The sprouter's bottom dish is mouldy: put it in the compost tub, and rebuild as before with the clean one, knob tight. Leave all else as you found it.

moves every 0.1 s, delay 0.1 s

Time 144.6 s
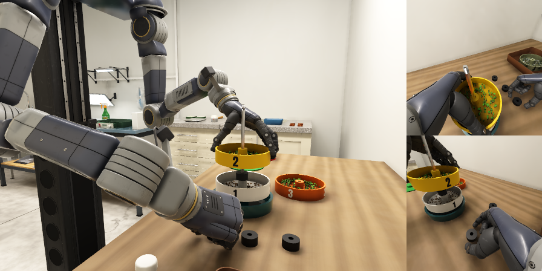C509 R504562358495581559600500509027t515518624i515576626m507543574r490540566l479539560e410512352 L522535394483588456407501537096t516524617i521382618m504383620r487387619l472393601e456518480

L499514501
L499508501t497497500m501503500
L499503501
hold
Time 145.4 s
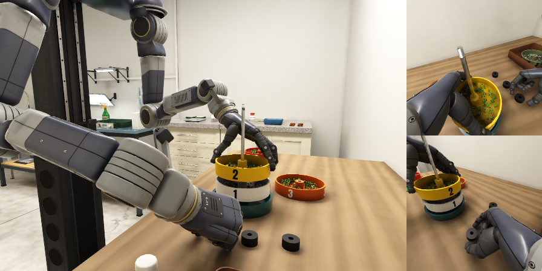C509 R504563358495581559600500509024t515520624i515574626m507543574r490540566l479539560e410512352 L522541394484588456407501537096t516523617i521382618m504383619r487387619l472393601e453518481

Rt500504500i500495500 Lt501502498i500498498m500498498r500498498l500498498
Ri500495500 L500500500t499504497i500497498m500497497r500497497l500496497
Rt500503500i500495500 Lt500505497i499497498m500496497r500496497l500495497
Rt500503500i500494500 L500498501t498512490i500489490m500489491r501489491l498484485
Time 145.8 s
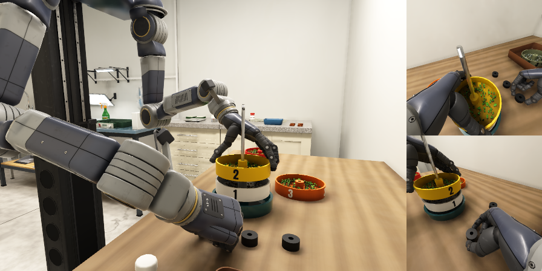C509 R504563358495581559600500509017t515524624i515568626m507543574r490540566l479539560e410512352 L522541394483588456407501537096t517527614i521379615m504380617r487384616l472391598e453518481

Rt500501500i500499500 L500495503t499510490i500491491r500486488
Rt500505499i500495498m500500499 L502490507t499506493
R499499501t501510498i501490497m500500497r500500498l500500498 L504485512500501500500t500501498i500499498r500494495l498495494
R499495501t501514497i502486496r500500497 L508483520500504500500t500500501
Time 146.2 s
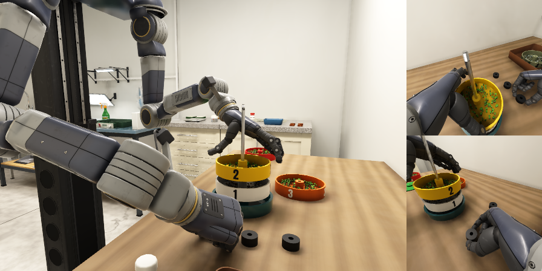C509 R504563358495581559600500509016t515524624i515566625m507544574r490540566l479539559e410512352 L522538396483588456407501537096t515537605i521369606m504370609r487370605l470378587e453518481

R499488501m500500497l501500497 L511484529500507500500l499497497
R499477501t501515496i502487496m500500497r500500497 L515489538500511500500
R500466502500501500500m500500497r500500497l501501497 L519494542500514500500
R501457505500503500500m500500497 L526499540500515500500
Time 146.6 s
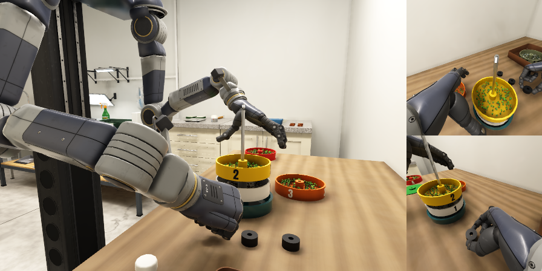C509 R504555358495581559600500509014t515525624i515565625m507544570r490540562l479539556e409512352 L528532410478588459413501549096t515537606i521370607m504370608r488369604l469375584e454518480

R502452507500505500500m500500497r500500497l500500498e495499498 L533502532500514500500
R503450509500507500500i502486496m500500497l500500498e497498496 L539507516500509500500
R503450510500508500500m500500497r500501497l500500498e499498495 L543511500501505500500
R503450510501508500500 L544514491501502501500
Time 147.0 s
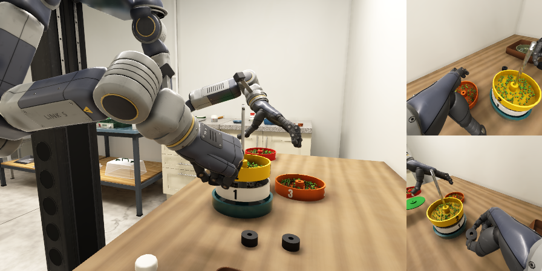C509 R506534361500581558600500500014t515526624i515565625m507544566r491540559l479540554e407512352 L544535420471588463423501563096t515537606i521370607m504370608r488369604l469375583e468516480

R503450509501508500500m500501497l500501498 L541516487e538485497
R504450510500509500500 L533519488
R504451512500509500500r499501499 L524520491
R505453516501509500500 L514516494
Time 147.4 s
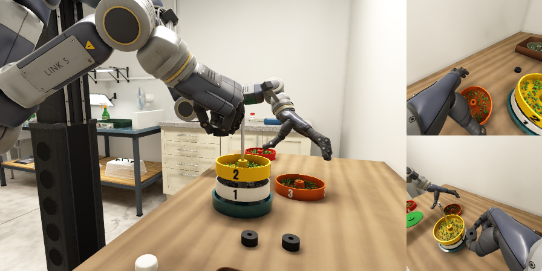C509 R508512366508581558599500486014t515526624i515565625m507545563r491541557l479540552e409510347 L560542416469588464424499565096t515537606i521370607m504370608r488369604l469375583e484510478

R508457520501509500500r499501499l500501499e521485476 L507511497
R513468528500509500500 L502505499
R517481536500508500500 L500501500
R519492540501508500500r500502499
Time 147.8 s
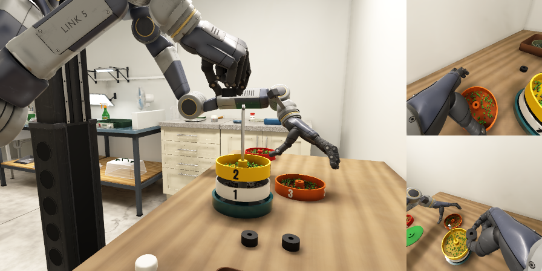C509 R513496376516581556596500473014t515526624i515565625m507545563r490542556l478541551e418504339 L564546414469588464423500564096t515537606i521370607m504370608r488369604l469375583e488508477

R518500540501507500500
R515503533500505499500
R510504523500504499500
R505507513e506501504
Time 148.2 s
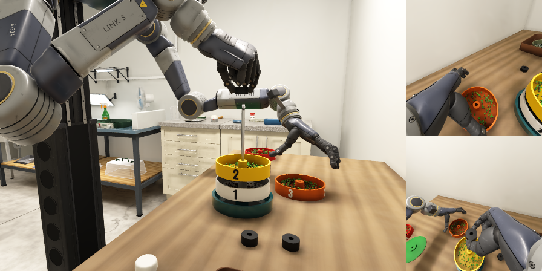C509 R521496391521581555594500465014t515526624i515565625m507545563r490543556l478542550e430503341 L564547415470588464423500564096t515537606i521370607m504370608r488369604l469375583e488509477

R501509505e499502502
R499506501500501500500e497502502
hold
hold
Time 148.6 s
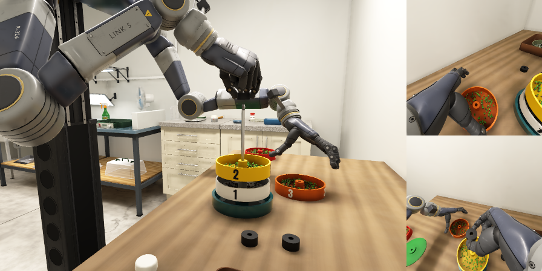C509 R522499394522581554593500463014t515526624i515565625m507545563r490543556l478542550e431504342 L564546415470588464423500564096t515537606i521370607m504370608r488369604l469375583e488509477

hold
hold
hold
R499499499 L499499499
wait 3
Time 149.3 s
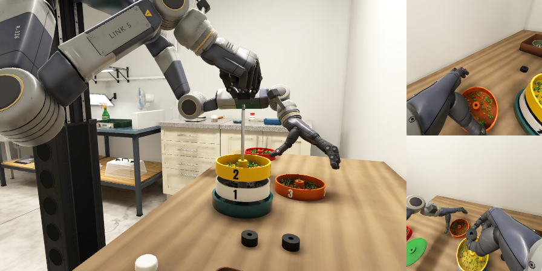C509 R522499393522581554593500463014t515526624i515565625m507545563r490543556l478542550e431504342 L564547414470588464423500564096t515537606i521370607m504370608r488369604l469375583e488508477

R498502501t499514496
R498504501
R499506500
R499507500
R499506500
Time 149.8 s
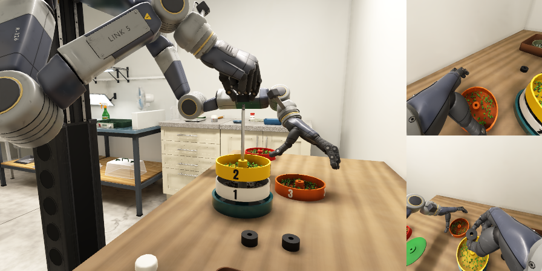C509 R522501393522581554593500463014t514526624i515565625m507545563r490543556l478542550e430505343 L564547414470588464423500564096t515537606i521370607m504370608r488369604l469375583e488508477

R499504500t502514497
R499502500
hold
hold
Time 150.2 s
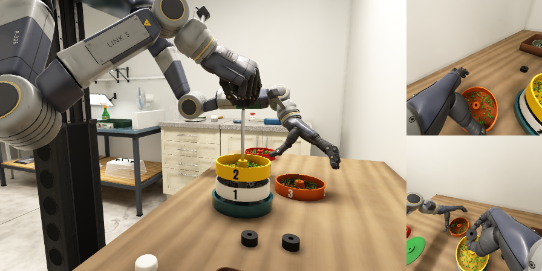C509 R522503393522581554593500463015t514526624i515565625m507545563r490543556l478542550e428506344 L564547414470588464423500564096t515537606i521370607m504370608r488369604l469375583e488508477

R499502501
R499505501
R498507501
R498507501
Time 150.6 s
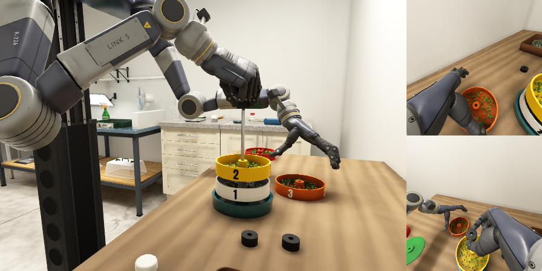C509 R522504393522581554593500463014t515526624i515565625m507545563r490543556l478542550e428507345 L564547414470588464423500564096t515537606i521370607m504370608r488369604l469375583e488508477

hold
hold
hold
R499504500 L499504500
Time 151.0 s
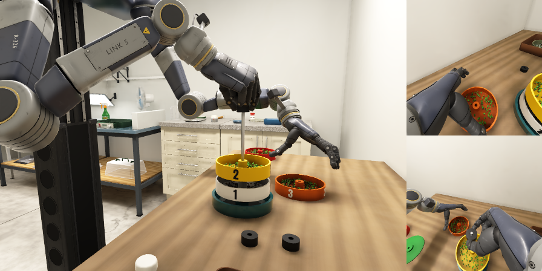C509 R522506394522581554593500463014t515526624i515565625m507545563r490543556l478542550e426508346 L564547414470588464423500564096t515537606i521370607m504370608r488369604l469375583e488508477

R499510500 L499509500
R499518500 L499515500
R499526500e485508512 L499519500
R499533500e482510515 L499520501
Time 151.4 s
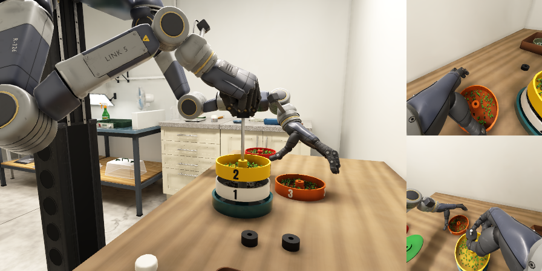C509 R522511394522581554593500463014t515526624i515565625m507545563r490543556l478542550e423510349 L564551414470588464423500564096t515537606i521370607m504370608r488369604l469375583e488508477

R499536500e481510519 L499519501
R499535500 L499515500
R499531500 L499511500
R499524500500500500500
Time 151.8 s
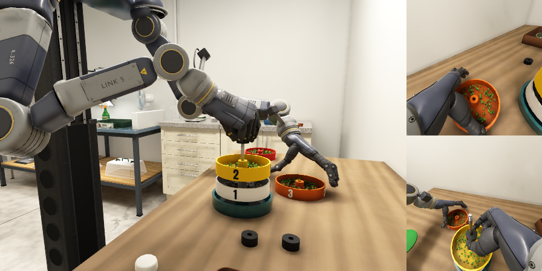C509 R522526394522581554593500463014t515526624i515565625m507545563r490543556l478542550e415514357 L564559414469588464423500564096t515537606i521370607m504370608r488369604l469375583e488508476

R498516500 L499501500
R498510500
R499507500
hold
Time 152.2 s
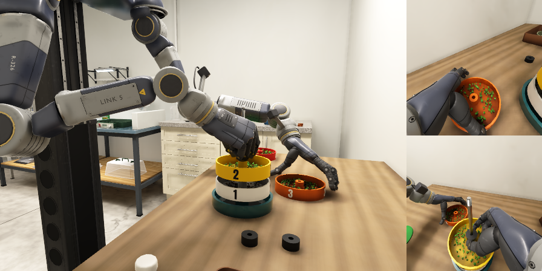C509 R522534393522581555593500463014t515526624i515565625m507545563r490543556l478542550e411516362 L564561414470588464423500564096t515537606i521370607m504370608r488369604l469375583e488508476

hold
hold
Rt500507498i501493498 L499501501t500493506i500508507m500509507r500508507l502506507
Rt500499500i500499500 L499502501t500488510i500512510m500512510r500512510l503510510
